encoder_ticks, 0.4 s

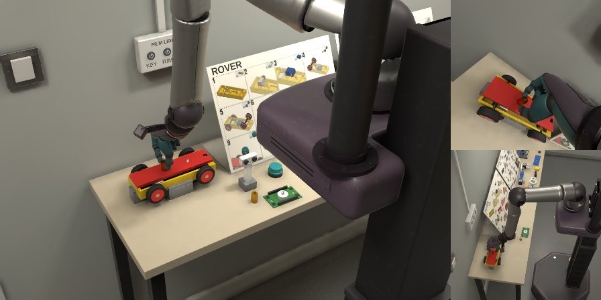R joints -27 78 -2 93 29 -28 -3, 535 180 91, 0 0 -100, 100 0 0, 10, tips 14 30 124, 18 65 126, 7 45 70, -10 41 63, -22 40 56. Torso joints 936. Base. Camera -474 590 884, 71 -41 -57, -51 -86 -1
1745,2933,2020,3112,2378,1728,2015,10,14,30,124,18,65,126,7,45,70,-10,41,63,-22,40,56,936,0,0,2048

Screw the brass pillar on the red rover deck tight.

1746,2933,2019,3111,2377,1728,2015,0,9,45,123,24,50,124,7,45,69,-10,41,62,-22,40,57,936,0,0,2048
